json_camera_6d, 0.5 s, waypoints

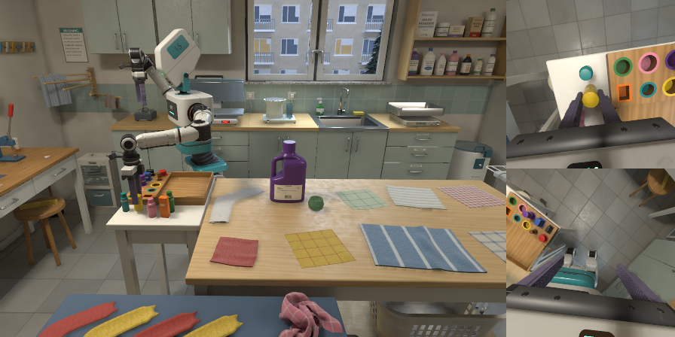R -642 -387 1773, 0 93 37, -49 -32 81, 128. L -508 134 1348, 0 93 37, 1 -37 93, 36. Base. Camera 681, 0 -93 -37
{"right": {"position": [-0.642, -0.387, 1.773], "rotation": [-0.870, 0.181, -0.459, -0.494, -0.321, 0.808], "gripper": 0.128}, "left": {"position": [-0.508, 0.134, 1.348], "rotation": [-1.000, -0.007, 0.008, 0.010, -0.366, 0.931], "gripper": 0.036}, "base": [0.000, 0.000, 0.000]}

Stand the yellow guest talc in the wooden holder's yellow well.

{"right": {"position": [-0.642, -0.387, 1.773], "rotation": [-0.870, 0.181, -0.459, -0.494, -0.321, 0.808], "gripper": 0.128}, "left": {"position": [-0.506, 0.081, 1.350], "rotation": [-1.000, -0.008, 0.008, 0.010, -0.366, 0.931], "gripper": 0.033}, "base": [0.000, 0.000, 0.000]}
